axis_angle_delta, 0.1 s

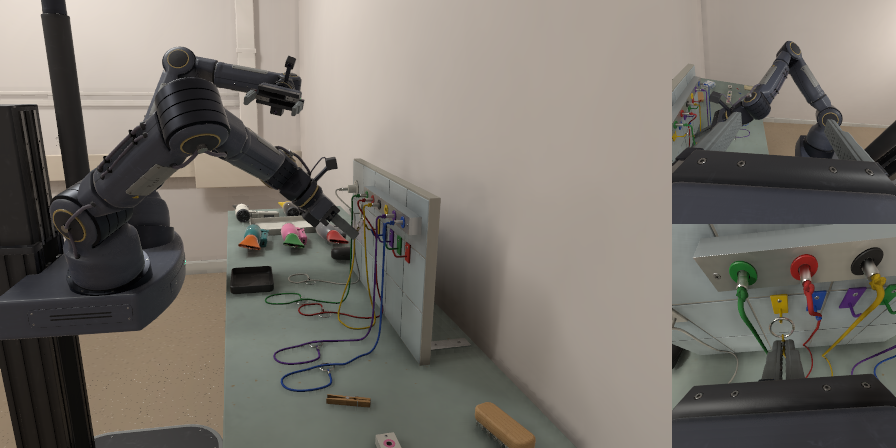R 578 -123 186, 74 4 -67, 5 -100 0, 4. L 410 86 461, -27 -94 -20, -95 23 21, 110. Camera 374 -1130 488, 16 95 -27, 99 -16 1

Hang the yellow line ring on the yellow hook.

right position: 1.2 0.1 -0.7; rotation: 1.00 -0.06 -0.08 0.5; gripper: 0.0
left position: 0.0 0.0 0.0; rotation: -0.06 -0.96 -0.27 0.1
